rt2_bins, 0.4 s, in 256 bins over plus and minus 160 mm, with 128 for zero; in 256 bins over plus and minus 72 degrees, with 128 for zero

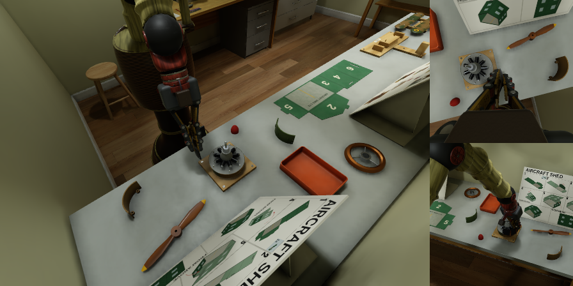R 698 77 124, 35 3 -94, 18 -98 4, 7. Base. Camera 1079 71 567, -63 11 -77, 26 96 -7

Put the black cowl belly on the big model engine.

0 118 154 136 130 131 85 255 128 128 128
